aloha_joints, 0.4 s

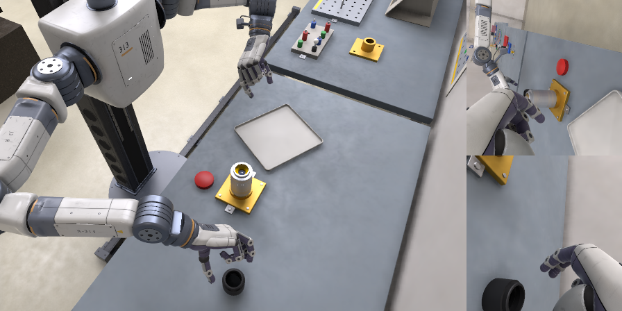R joints 87 71 -90 99 80 -38 -40, 632 -371 89, 52 -30 -80, 50 86 0, 78, tips 15 0 124, 24 93 126, 7 94 126, -10 40 66, -21 39 59. L joints 71 56 -54 124 95 -63 -53, 474 106 172, 55 -16 -82, 29 96 0, 44, tips 15 -6 124, 15 -87 125, 6 -44 74, -10 -41 66, -21 -39 60. Torso joints 636. Base. Camera 758 -588 842, -28 52 -80, 88 47 0
[1.233, 0.970, -0.948, 2.168, 1.659, -1.101, -0.929, 0.46, 0.015, -0.006, 0.124, 0.015, -0.087, 0.125, 0.006, -0.044, 0.074, -0.010, -0.041, 0.066, -0.021, -0.039, 0.060, 1.514, 1.244, -1.563, 1.732, 1.397, -0.664, -0.700, 0.82, 0.015, 0.000, 0.124, 0.024, 0.093, 0.126, 0.007, 0.094, 0.126, -0.010, 0.040, 0.066, -0.021, 0.039, 0.059, 0.636, 0.000, 0.000, 0.000]

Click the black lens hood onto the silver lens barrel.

[1.234, 0.969, -0.948, 2.167, 1.659, -1.101, -0.930, 0.46, 0.015, -0.007, 0.124, 0.015, -0.088, 0.125, 0.006, -0.044, 0.074, -0.010, -0.041, 0.065, -0.021, -0.039, 0.060, 1.495, 1.235, -1.567, 1.712, 1.397, -0.642, -0.712, 0.77, 0.015, 0.003, 0.125, 0.024, 0.092, 0.126, 0.007, 0.092, 0.126, -0.010, 0.040, 0.066, -0.021, 0.039, 0.059, 0.636, 0.000, 0.000, 0.000]
